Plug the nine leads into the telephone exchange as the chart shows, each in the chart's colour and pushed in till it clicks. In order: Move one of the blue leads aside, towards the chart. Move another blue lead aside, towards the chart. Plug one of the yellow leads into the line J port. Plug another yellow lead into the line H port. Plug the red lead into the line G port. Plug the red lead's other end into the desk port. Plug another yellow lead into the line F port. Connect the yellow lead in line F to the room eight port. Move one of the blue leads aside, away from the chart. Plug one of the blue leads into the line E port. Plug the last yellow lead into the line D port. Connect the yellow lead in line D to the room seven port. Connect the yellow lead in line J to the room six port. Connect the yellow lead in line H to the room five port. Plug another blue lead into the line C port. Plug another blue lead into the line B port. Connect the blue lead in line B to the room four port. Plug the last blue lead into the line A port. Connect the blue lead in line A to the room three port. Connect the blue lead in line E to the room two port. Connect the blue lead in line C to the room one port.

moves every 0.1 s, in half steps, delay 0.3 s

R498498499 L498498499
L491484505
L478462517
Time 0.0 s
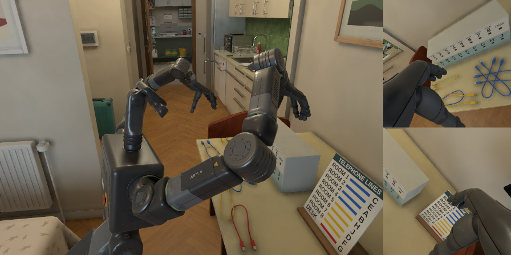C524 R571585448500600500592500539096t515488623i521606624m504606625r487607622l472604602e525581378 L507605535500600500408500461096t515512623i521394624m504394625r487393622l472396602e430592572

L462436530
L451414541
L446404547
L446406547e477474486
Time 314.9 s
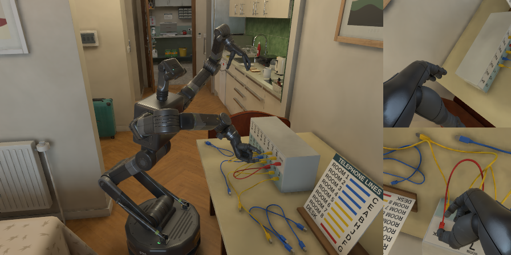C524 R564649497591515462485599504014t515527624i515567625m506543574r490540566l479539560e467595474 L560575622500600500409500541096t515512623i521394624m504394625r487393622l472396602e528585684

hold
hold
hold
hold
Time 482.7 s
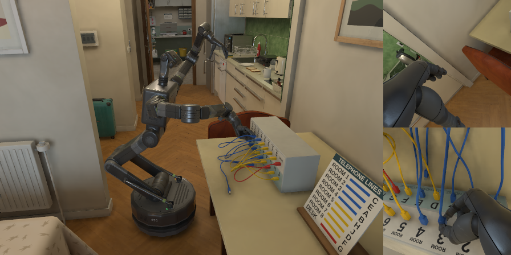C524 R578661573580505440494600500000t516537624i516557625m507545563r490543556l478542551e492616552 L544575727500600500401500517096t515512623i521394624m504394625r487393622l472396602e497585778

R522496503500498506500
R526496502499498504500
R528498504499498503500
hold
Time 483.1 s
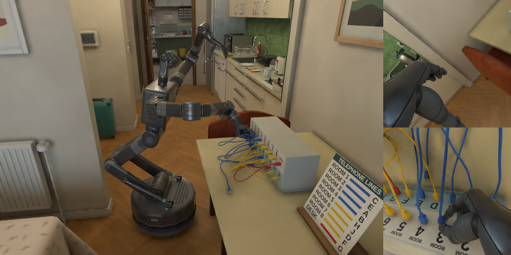C524 R578660573578508439489599500000t516537624i517557625m507545563r490543556l478542551e493615554 L543575727500600500401500517096t515512623i521394624m504394625r487393622l472396602e497585778

hold
R515500495t507537479
hold
hold
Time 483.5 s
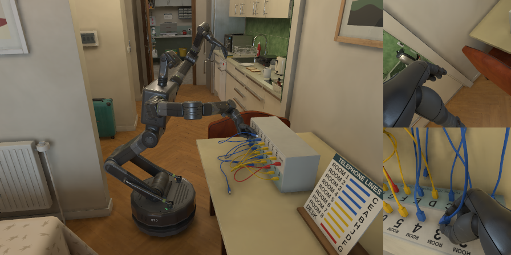C524 R581660575579510439487599499000t515538623i517557625m507545563r490543556l478542551e495615556 L543575728500600500401500516096t515512623i521394624m504394625r487393622l472396602e496585778

hold
Rt503535480i508460476
hold
hold
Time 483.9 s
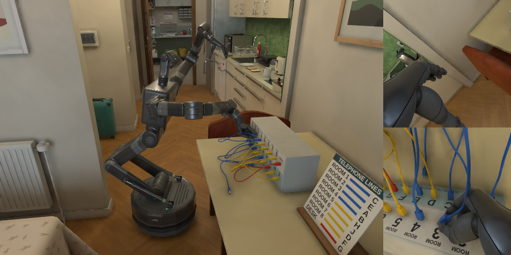C524 R581660575579510439487599499000t517539623i516559625m507545563r490543556l478542551e495615556 L543575728500600500401500516096t515512623i521394624m504394625r487393622l472396602e497585778

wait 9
Rt502535481
hold
hold
hold
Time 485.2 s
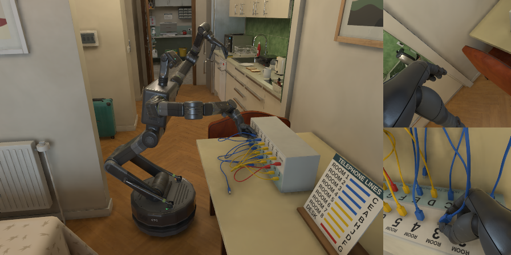C524 R581660575579510439487599499000t517539623i516559625m507545563r490543556l478542551e495615556 L544575728500600500401500517096t515512623i521394624m504394625r487393622l472396602e497585778

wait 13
Rt502534482i509459475
hold
hold
hold
hold
hold
hold
hold
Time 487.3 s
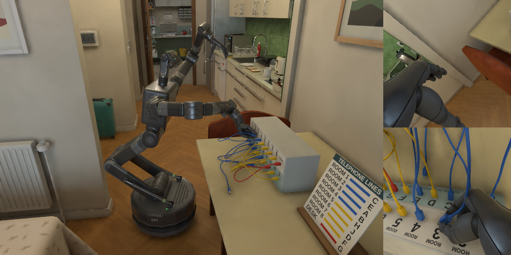C524 R581660575579510439487599499000t516539623i516559625m507545563r490543556l478542551e495615556 L543575728500600500401500517096t515512623i521394624m504394625r487393622l472396602e497585778

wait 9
Rt501534482i509458474
hold
hold
hold
hold
hold
hold
hold
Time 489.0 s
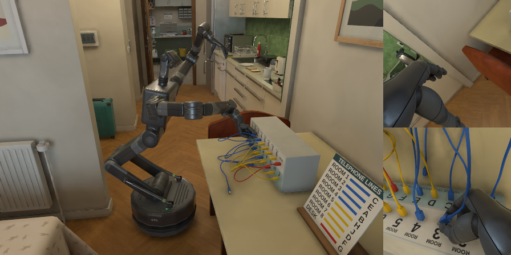C524 R581660575579510439487599499000t516539623i516559625m507545563r490543556l478542551e495615556 L543575728500600500401500517096t515512623i521394624m504394625r487393622l472396602e497585778

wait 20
Rt500533482i508458473
hold
hold
hold
hold
hold
R494500489499498496500t501532484i507460475
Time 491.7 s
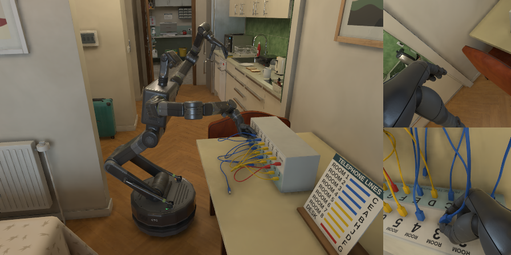C524 R581660575579510439487599499000t515539623i517559626m507545563r490543556l478542551e495615556 L543575728500600500401500517096t515512623i521394624m504394625r487393622l472396602e497585778

R472500484499496492500t501529486i507462477
R438500476501494489500t503528487i507463479
R406496475502496487500t508527488i506466481
R391484482510504491500t516527489i505472484
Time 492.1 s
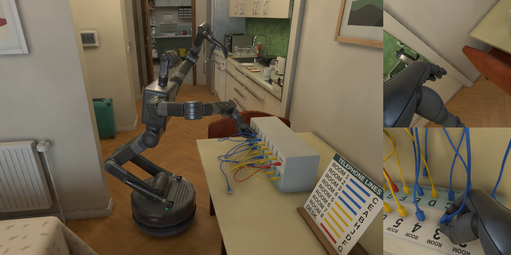C524 R580660574579508440489599499000t512539623i517558625m507545563r490543556l478542551e493615553 L544576728500600500401500516096t515512623i521394624m504394625r487393622l472396602e497585778

R394474489518516496500t520525491i503483490
R408472495527530500500t520524491i503484491e455486477
R420478498537540499500t520523492
R433482500542544495500
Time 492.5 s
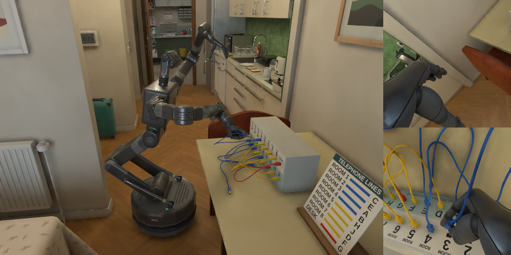C524 R564659570580505441496600502000t497543619i519544621m507545563r490543556l478542551e480616544 L544575727500600500401500517096t515512623i521394624m504394625r487393622l472396602e497585778

R441486500543546491500
R449488491542546487500
R456492480541544485500
R461494470540544481500
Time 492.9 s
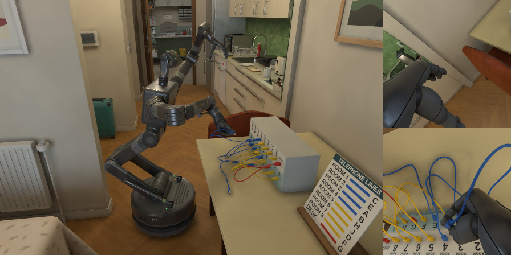C524 R546655569564520426502596527000t497543619i518545622m507545563r490543556l478542551e472615539 L544575727500600500401500516096t515512623i521394624m504394625r487393622l472396602e496585778

R468496464537544478500
R471500461535544476500
R473504462533544473500
R476514465530544469500
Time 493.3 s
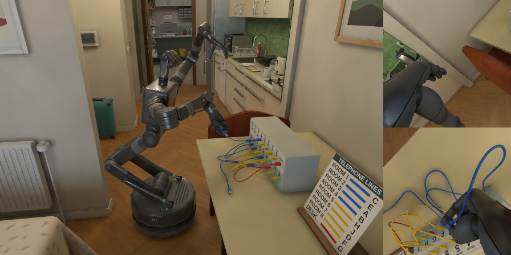C524 R534654564538541417530580553000t497543619i518545622m507545563r490543556l478542551e459619534 L544575727500600500401500517096t515512623i521394624m504394625r487393622l472396602e496585778

R478526471527542466500
R483538478525542465500
R488544487522544464500
R491550492520544462500
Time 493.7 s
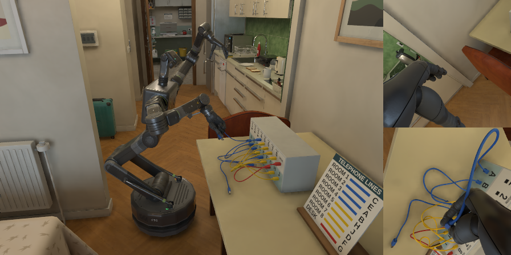C524 R528657556521555419562557554000t497543619i518545622m507545563r490543556l478542551e446624531 L544575727500600500401500517096t515512623i521394624m504394625r487393622l472396602e496585778

R494558494516542459500
R492572496513540460500
R492582496510534465500
R492578496506526473500
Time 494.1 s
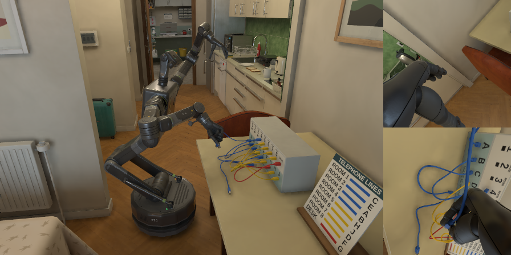C524 R526668553511563423589528536000t497543619i518545622m507545563r490543556l478542551e440629531 L544575727500600500401500517096t515512623i521394624m504394625r487393622l472396602e496585778

R492568496504520480500e519512500
R495548497502512487500
R497528499499508492500
R498512501
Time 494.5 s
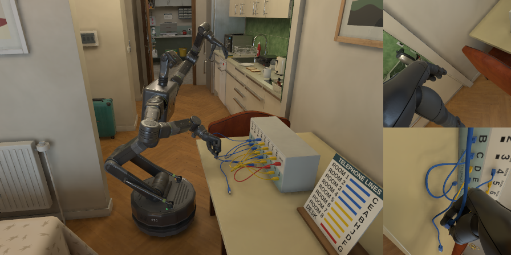C524 R524683552509565425598507517000t497543619i518545622m507545563r490543556l478542551e441632531 L544575727500600500401500517096t515512623i521394624m504394625r487393622l472396602e496585778

R498502501
hold
R498498501502500499500
hold
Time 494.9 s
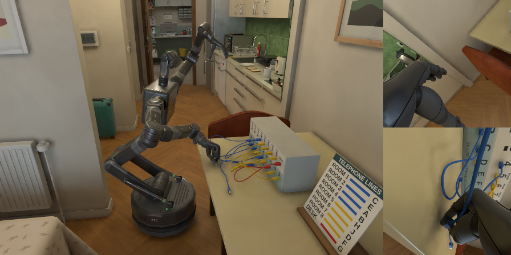C524 R523691551508565425599500510000t497543619i518545622m507545563r490543556l478542551e444633531 L544575727500600500401500517096t515512623i521394624m504394625r487393622l472396602e497585778

hold
Rt519522492i503483490
Rt516512497i501494496m500500503r500499502l500499501
Rt511492503i498514503m499499506r500499504l501499503
Rt517477505i497528504m499499510r500498508l501497506
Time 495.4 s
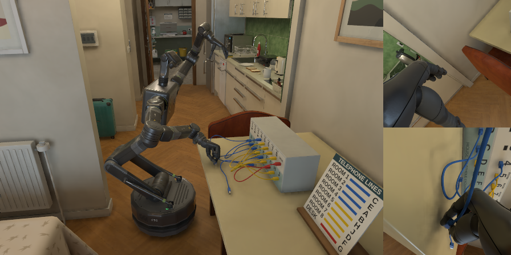C524 R523691552508566425599499510000t497543619i518545622m507545563r490543556l478542551e444633531 L544575727500600500401500517096t515512623i521394624m504394625r487393622l472396602e497585778

Rt517475505i496529503m500499508l501498507
Rt513480502i498521501m500499504
Rt504493500i499507500m500500502r500500502
Rt500499500i500499500r500500502l500500501
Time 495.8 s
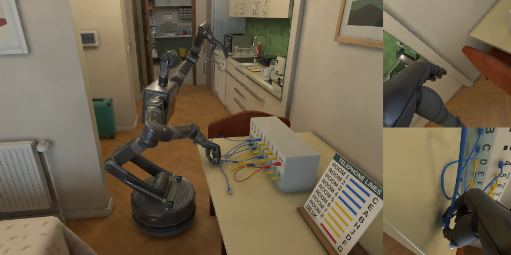C524 R523691552508566425599499510010t509529623i516565625m506544571r490541562l479539556e444633531 L544575727500600500401500517096t515512623i521394624m504394625r487393622l472396602e497585778

R500494500i500497500
R500476500
R500456500504500501500
R499446498522500503500
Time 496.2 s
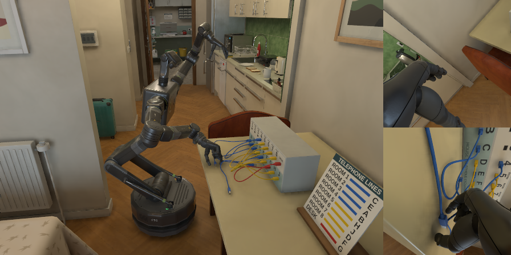C524 R523691551508566425599499510027t516518624i515576625m506543574r490540566l478539559e443633531 L544575727500600500401500517096t515512623i521394624m504394625r487393622l472396602e497585778

R499444496537500505500t500503500i500497500
R498446494544500505500t500505500i500495500
R501454496543500503500i500495500
R501466496534500502500t500504500i500494500
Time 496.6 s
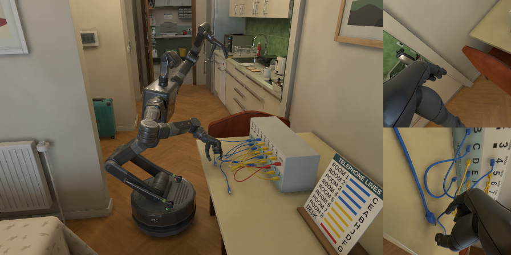C524 R523682551507574433600500510026t515518624i515575625m506543574r490540566l478539559e439632531 L544575727500600500401500517096t515512623i521394624m504394625r487393622l472396602e497585778

R499478498521500502500t500504500
R500488500511500501500t500501500i500498500
Rt501508498i501491498m500500499r500500499l501500499
Rt500502500i500499500m500500501r501500500l501500500
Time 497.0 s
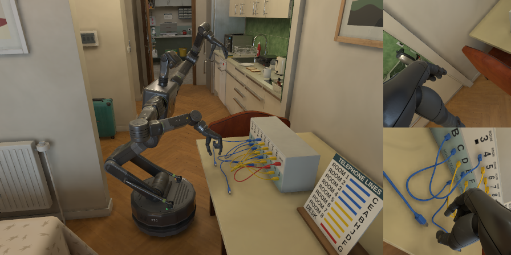C524 R523674551505590456599500510017t515524624i515568626m506543574r490540566l478539559e428630531 L544575727500600500401500517096t515512623i521394624m504394625r487393622l472396602e497585778

Rt500505499i500495499m500501500
Rt499498501i499503501m500500501r500500501
hold
R499498503
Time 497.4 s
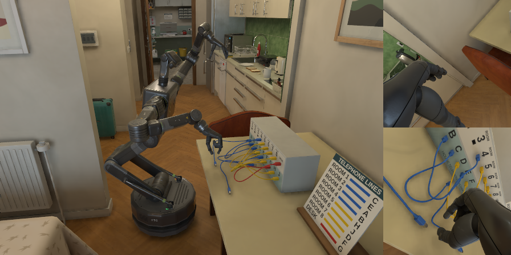C524 R524674551505590458600500510010t515529624i515564625m506544574r491540566l479539559e428630531 L544575727500600500401500517096t515512623i521394624m504394625r487393622l472396602e497585778

hold
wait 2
R499512504490502501500t500504499i500496499
R501526508479504500500t501508498i501492498m500500498r500500498l500501499
R502536512470506499500t500503499i500497499m500500499r500500499l500501500
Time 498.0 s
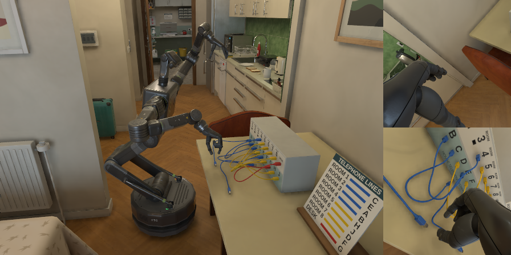C524 R523674551505590458600500510013t515527625i515566626m506543574r490540566l479539559e428630531 L544575727500600500401500517096t515512623i521394624m504394625r487393622l472396602e497585778

R502540512466508498500t501505499i501496499m500500499r500500499l500500499
R502542512466508498500t500508498i501493498m500500497r500500497l500500497
R501542510468506498500t501510497i502490497e568506504
R501540508474504498500t499495502i499506502m500500502r500500502l500500502
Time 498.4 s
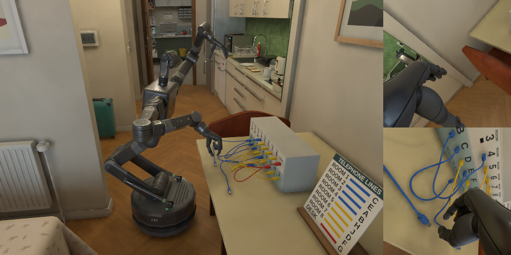C524 R523679552503584446600501507005t515532623i516560624m506543573r490540565l479539559e434630531 L544575727500600500401500517096t515512623i521394624m504394625r487393622l472396602e497585778

R499534504483502499500m500500502r500500502l500500502
R497526503492502501500m500500502r500500502
R498514501496502499500m500500501r500500501l500500501
R500504500497500499500
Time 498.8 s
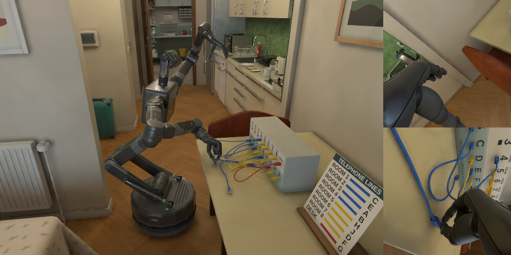C524 R524687553502569428600500502000t516538622i517555623m506543571r490540563l479539557e447632531 L544575727500600500401500517096t515512623i521394624m504394625r487393622l472396602e496585778

hold
R498498501
Rt500504500i500496500
Rt500507500i500494500
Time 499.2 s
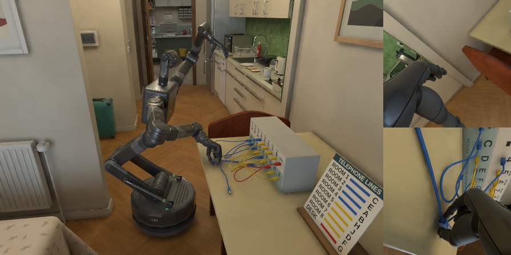C524 R524691554501566425600500501009t515530625i515564626m506543574r490540566l478539560e451634532 L544575727500600500401500517096t515512623i521394624m504394625r487393622l472396602e496585778

Ri500494500
Rt500506500i501494500
Rt501505498i501494498
Rt502515494i503485494m500500498r500500498l501500498
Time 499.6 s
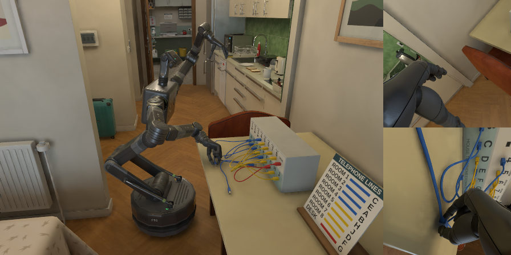C524 R524691554501566425600500502003t515534625i515560626m506543574r490540566l478539560e451634532 L544575727500600500401500517096t515512623i521394624m504394625r487393622l472396602e496585778

Rt503524490i505476489m500500497r500500497
Rt503527488i505474487m500500497l501500497
Ri505474488m500500497r500500497
Rm500500497r500500497l501500497
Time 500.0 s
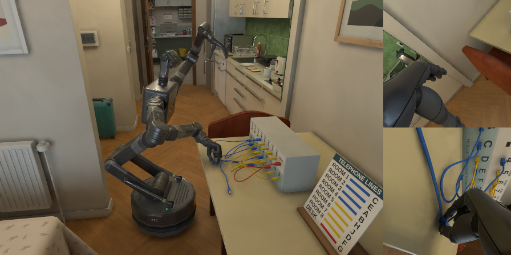C524 R524691554501566425600500502000t515536624i516558625m507543573r490540565l479539559e451634532 L544575727500600500401500517096t515512623i521394624m504394625r487393622l472396602e496585778

Rm500500497r500500497
Rm500500497r500500497l500500498
Rm500500497r500500497l500500498
R501494502t503526488i505473486m500500497l500500498
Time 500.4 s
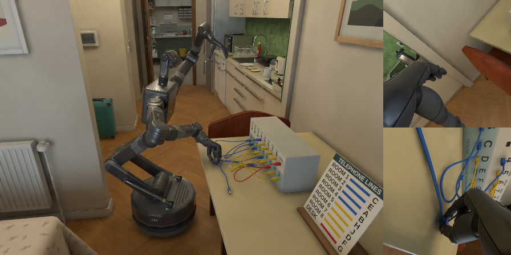C524 R524691554501566425600500502000t515537624i516558625m507544569r490540561l479539555e451634532 L544575727500600500401500517096t515512623i521394624m504394625r487393622l472396602e496585778

R503470503t504527488i506472486m500500497r500501498l500501498
R506442505499498503500m500500497
R508418504499484515500t504528487i506472486m500501498
R508410506499470530500r499501499l500501499
R506416506495460537500m500501499
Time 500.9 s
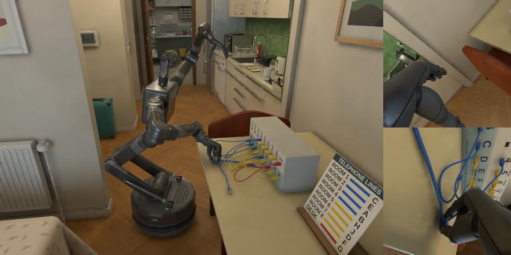C524 R524687554501566425600500502000t515537624i516557625m507544565r490540558l479540552e450632532 L544575727500600500401500517096t515512623i521394624m504394625r487393622l472396602e496585778

R506428506491456538500
R506438505489456539500r500501499l500501499
R506442506487456538500
R508450512482456537500e527472504
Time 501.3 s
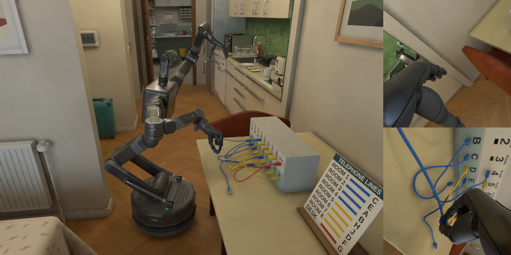C524 R526672555504565424596518520000t515537624i516557625m507545563r490541557l478541551e446628531 L544575727500600500401500517096t515512623i521394624m504394625r487393622l472396602e496585778

R510456520480458536500e540468508
R515466529477458534500e552468511
R520478536474456531500e557474515
R521490540472456530500e560476517
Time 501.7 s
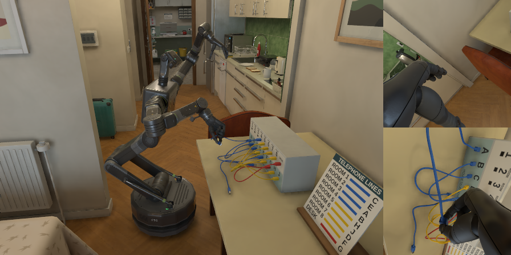C524 R528659556512559420576546546000t515537624i516557625m507545563r490542556l478542551e449623532 L544575727500600500401500517096t515512623i521394624m504394625r487393622l472396602e497585778

R523498541471456528500e561478521
R526502536468458525500e557478522
R531502530467458521500e553480523
R538502521464456518500
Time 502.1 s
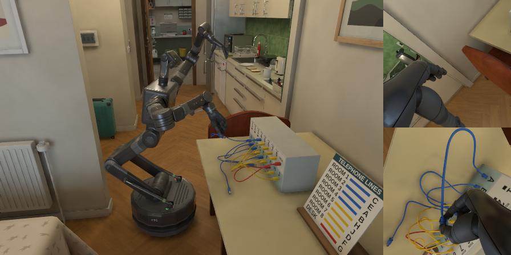C524 R533654564527547416541573554000t515537624i516557625m507545563r490542556l478542550e463616536 L544575727500600500401500517096t515512623i521394624m504394625r487393622l472396602e497585778

R543504511463456516500
R547508504462456514500
R550508499463458510500
R554510500462458506500
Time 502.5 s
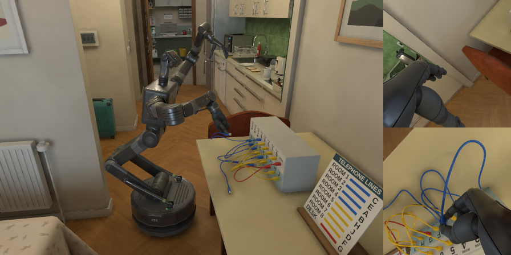C524 R541654570546533417516588544000t515537624i516557625m507545563r490542556l478542550e472613540 L544575727500600500401500517096t515512623i521394624m504394625r487393622l472396602e497585778

R561512500461458504500
R576518503467464502500e533504519
R586522506477474499500e541504525
R573518506487486500500e539504525
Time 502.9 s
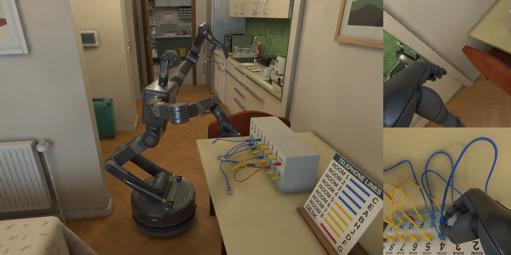C524 R553656571568515429498598519000t515537624i516557625m507545563r490542556l478542550e478614543 L544575727500600500401500517096t515512623i521394624m504394625r487393622l472396602e497585778

R550512505e529504520
R524504503e516502512
R504498501
hold
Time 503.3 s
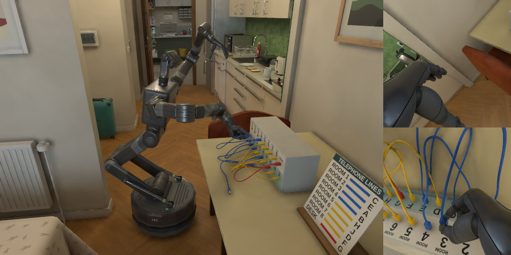C524 R571660572581504442495600499000t515537624i516557625m507545563r490542556l478542550e486615548 L544576727500600500401500517096t515512623i521394624m504394625r487393622l472396602e497585778

hold
hold
hold
hold
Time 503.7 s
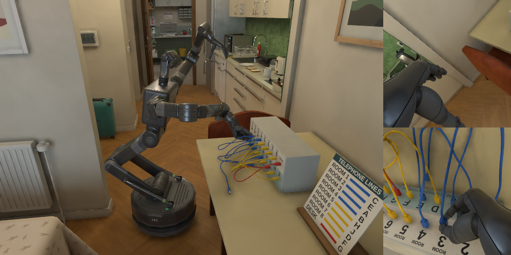C524 R574661572581504442495600500000t515537624i516557625m507545563r490542556l478542550e488615549 L544575727500600500401500517096t515512623i521394624m504394625r487393622l472396602e496585778

R497496499
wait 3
R504498499502500499500
R508498499506502500500
R509498501
R509498501
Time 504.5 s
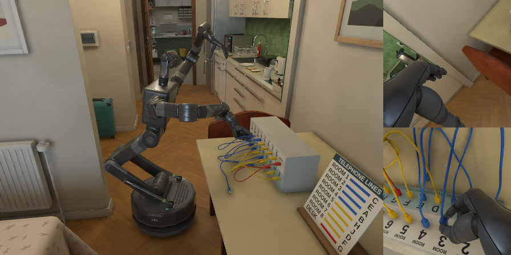C524 R574661572581504442495600500000t515537624i516557625m507545563r490542556l478542550e488615549 L544575727500600500401500517096t515512623i521394624m504394625r487393622l472396602e496585778

R508498499
R508498499
R506498500
R504498501
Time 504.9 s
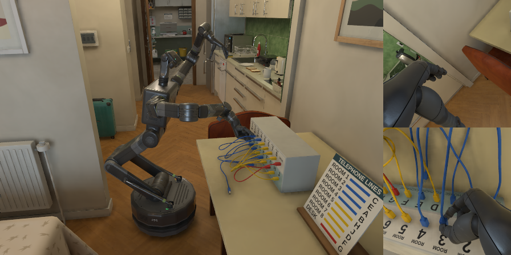C524 R576661572581506441495600503000t515537624i516557625m507545563r490542556l478542550e489615550 L544575727500600500401500517096t515512623i521394624m504394625r487393622l472396602e496585778

hold
hold
hold
hold
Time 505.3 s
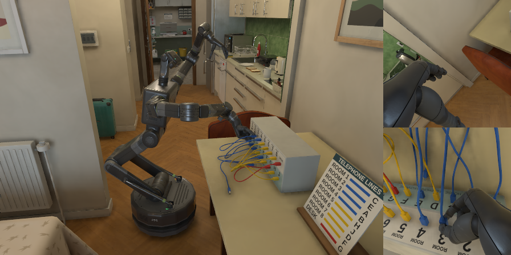C524 R578661572581506441495600503000t515537624i516557625m507545563r490542556l478542550e490615551 L544575727500600500401500517096t515512623i521394624m504394625r487393622l472396602e497585778

hold
hold
R502498499
R504498501
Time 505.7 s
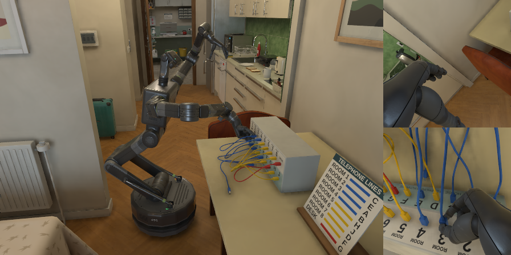C524 R578661572581506441495600503000t516537624i516557625m507545563r490542556l478542550e490615551 L544575727500600500401500517096t515512623i521394624m504394625r487393622l472396602e497585778

hold
R504498501
hold
hold
R507496502499500503500t504532485i507467482r500501500
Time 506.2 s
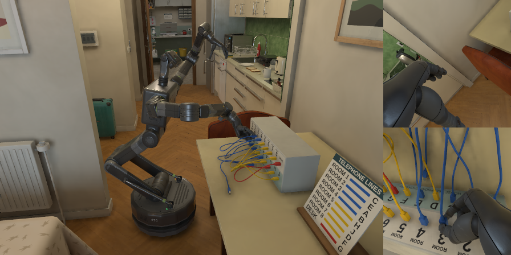C524 R578661572581506441495600503000t516537624i516557625m507545563r490542556l478542550e490615551 L544575727500600500401500517096t515512623i521394624m504394625r487393622l472396602e497585778

R510494505499502504500t504536480i508463477
R514492504499502504500t504537480i508462477
R514492504500502506500t504537479i508462476
R514494504500500506500t504537480
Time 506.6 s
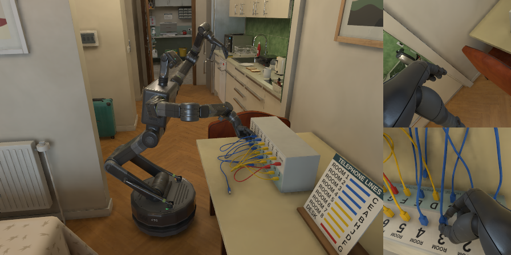C524 R578661572580506441494600502000t516537624i516557625m507545563r490542556l478542550e491615551 L544575727500600500401500517096t515512623i521394624m504394625r487393622l472396602e497585778

R518494503499498504500
R520494502499498504500
R521494502
hold
